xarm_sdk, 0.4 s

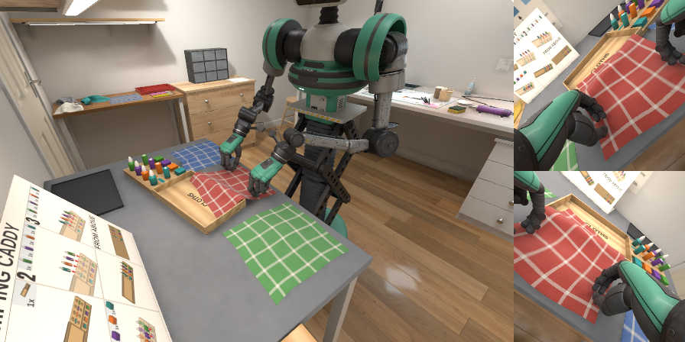R 389 -136 14, 2 4 -100, 100 -2 2, 1, tips 16 42 121, 23 57 124, 6 57 124, -10 40 61, -21 40 55. L 422 62 15, 1 -5 -100, -96 29 -2, 13, tips 15 -33 124, 23 -61 125, 6 -62 126, -10 -40 66, -22 -39 60. Base. Camera 882 557 512, -57 -63 -52, -74 68 -2
right.set_servo_cartesian([389.1, -136.3, 13.7, 179.1, -2.4, 88.8])
right.set_gripper_position(5)
right.move_thumb(16.0, 41.6, 121.4)
right.move_index(23.5, 57.1, 124.1)
right.move_middle(6.2, 57.2, 123.8)
right.move_ring(-9.7, 40.1, 61.4)
right.move_little(-20.8, 39.6, 55.3)
left.set_servo_cartesian([422.3, 61.6, 15.4, -178.8, -2.8, -107.0])
left.set_gripper_position(115)
left.move_thumb(14.6, -33.4, 124.1)
left.move_index(23.4, -60.7, 125.3)
left.move_middle(6.2, -62.1, 125.5)
left.move_ring(-9.8, -40.2, 66.2)
left.move_little(-21.7, -39.0, 59.9)
base.move(0.0, 0.0, 0.0)

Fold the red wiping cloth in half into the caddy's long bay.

right.set_servo_cartesian([368.4, -133.4, 12.0, 179.4, -2.4, 88.8])
right.set_gripper_position(59)
right.move_thumb(15.0, 36.6, 123.4)
right.move_index(23.5, 58.2, 125.1)
right.move_middle(6.2, 57.6, 124.8)
right.move_ring(-9.6, 41.2, 61.0)
right.move_little(-21.2, 40.6, 54.7)
left.set_servo_cartesian([401.6, 65.3, 13.0, -179.2, -2.8, -106.9])
left.set_gripper_position(137)
left.move_thumb(14.6, -30.0, 125.0)
left.move_index(23.5, -60.7, 125.3)
left.move_middle(6.2, -61.8, 125.9)
left.move_ring(-9.8, -40.2, 66.3)
left.move_little(-21.5, -39.0, 60.0)
base.move(-0.1, 0.1, 0.0)
